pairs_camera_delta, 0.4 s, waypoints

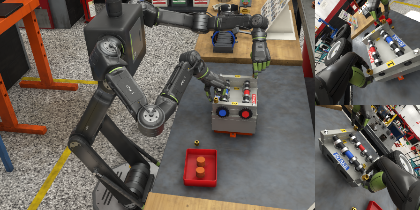R 238 -27 1511, 7 83 56, 99 -11 4, 13, tips 15 27 124, 16 68 126, 7 43 68, -10 41 60, -22 40 54. L 434 -141 1650, 8 82 57, 9 -57 81, 13, tips 16 -27 124, 15 -67 125, 7 -44 69, -9 -40 61, -22 -39 55. Base. Camera 1026, -7 -82 -57

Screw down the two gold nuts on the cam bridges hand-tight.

R: position x=+0 y=+1 z=-1 rotation rx=-2.6 ry=-36.0 rz=-24.8 grip=+1 thumb thumb_x=+0 thumb_y=-1 thumb_z=+0 index index_x=-1 index_y=+0 index_z=+0 middle middle_x=-1 middle_y=+0 middle_z=+6 ring ring_x=+0 ring_y=+0 ring_z=+3 little little_x=+0 little_y=+0 little_z=+3 | L: position x=-2 y=+1 z=-1 rotation rx=-3.2 ry=-35.3 rz=-24.7 grip=+2 thumb thumb_x=+0 thumb_y=+1 thumb_z=+0 index index_x=+0 index_y=-1 index_z=+0 middle middle_x=-1 middle_y=-1 middle_z=+4 ring ring_x=+0 ring_y=+0 ring_z=+3 little little_x=+0 little_y=+0 little_z=+3 | base forward=+0 left=+0 turn_left=+0.0
